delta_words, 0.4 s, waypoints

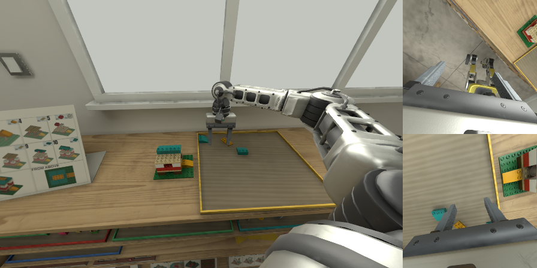R 74 352 445, 0 99 -15, -100 0 -2, 64. L -347 60 41, 0 100 0, 84 0 54, 110. Base. Head -33 35. Camera 457, 0 57 82, 100 0 0

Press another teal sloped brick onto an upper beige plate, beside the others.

R right 118 down 49 away 39 tipnear 6 cw 2 L right 0 B500500500
